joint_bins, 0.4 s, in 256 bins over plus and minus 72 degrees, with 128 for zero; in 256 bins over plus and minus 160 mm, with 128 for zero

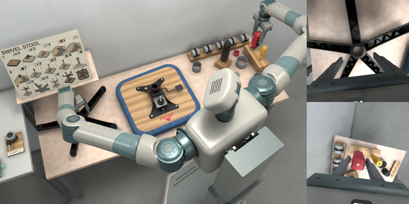R joints 78 82 -95 76 -88 73 -84, 479 -729 190, -1 0 -100, -98 22 1, 62. L joints 83 38 -118 59 103 -60 19, 712 417 91, 0 0 -100, 1 -100 0, 122. Torso joints 756. Base. Camera -286 512 1784, 42 -26 -87, -58 -82 -4

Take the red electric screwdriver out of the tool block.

122 125 126 125 130 121 127 124 128 128 128 128 128 128 128 243 128 128 128 128
